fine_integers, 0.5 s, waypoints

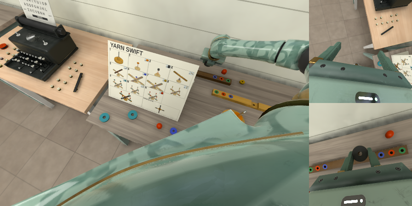R 484 -531 100, 36 -35 -86, -71 -71 -1, 41. L 419 383 333, 47 18 -86, 35 -94 -1, 110. Base. Camera 99 -25 638, 43 -18 -89, -39 -92 0
48417,-53114,9984,26384,-10988,7218,4053,41852,38323,33273,-28945,-5210,-7799,11000,0,0,0

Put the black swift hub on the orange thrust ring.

47765,-52175,11247,26415,-11013,7140,3056,41854,38324,33273,-28946,-5209,-7798,11000,-11,9,1
